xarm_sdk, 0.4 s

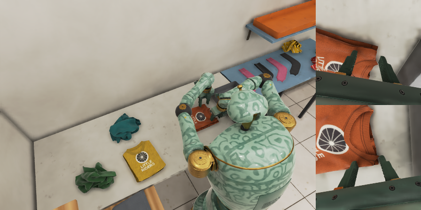R 422 -81 846, 16 7 -99, 0 -100 -7, 50. L 558 -80 847, -10 6 -99, 1 -100 -6, 50. Base. Camera -183 531 1914, 62 -23 -75, -41 -91 -6
right.set_servo_cartesian([421.8, -81.3, 846.1, -176.1, -9.0, -0.7])
right.set_gripper_position(384)
left.set_servo_cartesian([557.5, -79.9, 847.4, -176.5, 5.9, 0.7])
left.set_gripper_position(390)
base.move(0.0, 0.0, 0.0)

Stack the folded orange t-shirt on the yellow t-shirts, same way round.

right.set_servo_cartesian([421.7, -80.2, 830.0, -176.3, -8.6, -0.7])
left.set_servo_cartesian([557.7, -79.3, 830.7, -176.7, 6.0, 0.5])
